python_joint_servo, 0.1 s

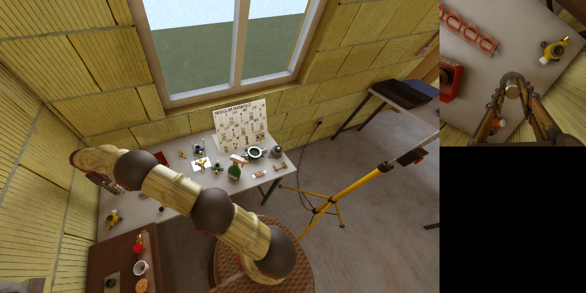R joints -44 58 8 54 0 58 9, 609 554 102, 1 0 -100, -57 82 0, 32. Torso joints 261. Base. Camera 50 172 944, 57 -24 -79, -38 -93 1
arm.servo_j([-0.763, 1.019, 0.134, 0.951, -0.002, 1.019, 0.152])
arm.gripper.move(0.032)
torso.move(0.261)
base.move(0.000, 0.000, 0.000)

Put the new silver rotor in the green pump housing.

arm.servo_j([-0.755, 0.931, 0.128, 0.998, -0.002, 1.067, 0.152])
arm.gripper.move(0.000)
